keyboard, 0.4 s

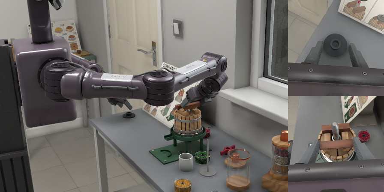R 166 545 1500, -34 64 69, 90 0 44, 71. L -132 706 1936, 42 76 49, 76 -1 -65, 56. Base. Camera 769, -2 32 95, 100 5 0

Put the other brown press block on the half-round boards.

R> d1 r1 w3 x11
